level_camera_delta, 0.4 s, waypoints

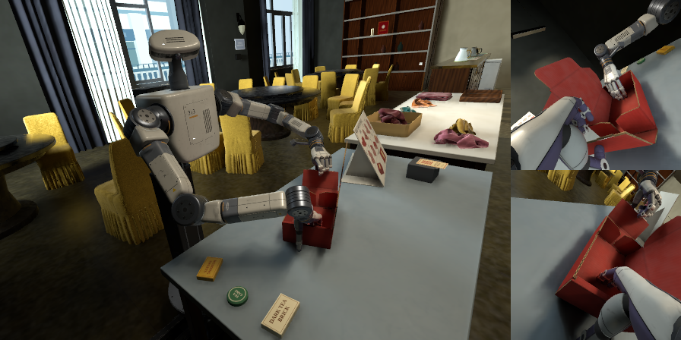R 120 577 717, 0 100 -5, 41 4 91, 96, tips 15 -12 123, 21 106 124, 4 107 125, -13 107 122, -28 103 103. L 232 487 990, 1 90 -44, 1 44 90, 28, tips 16 -17 106, 16 -76 108, 7 -44 74, -10 -40 66, -22 -39 60. Base. Camera 597, -3 40 92, 100 8 0

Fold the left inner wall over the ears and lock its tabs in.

R497518497495500505500t500500500m500497504r500500500l500501500 L480476440505500501499t500500499i500499500m500500500r500500500l500500500 B500500500
